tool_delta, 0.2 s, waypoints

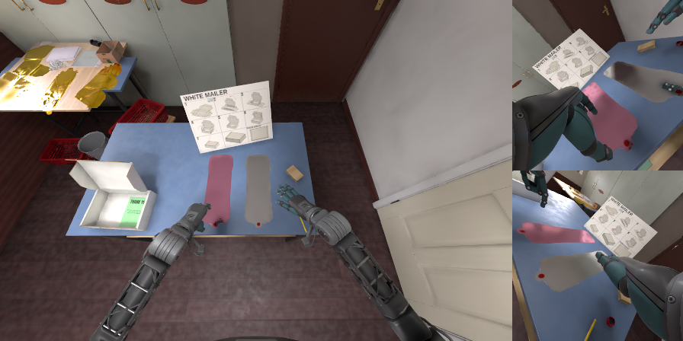R 147 703 160, -4 100 5, -51 -6 86, 30, tips 56 104 75, 27 144 97, 4 153 102, -18 145 98. L -201 696 129, 0 100 5, -19 5 -98, 47, tips 15 -4 125, 15 -89 126, 6 -44 74, -10 -40 66. Base. Head 0 64. Camera 1593, 0 90 44, 100 0 0

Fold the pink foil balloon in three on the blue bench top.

R518523506499501483500t500500500i500500500m500500500r500500500 L503506502500500496501t500499500i500501500m500500500r500500500 B500500500
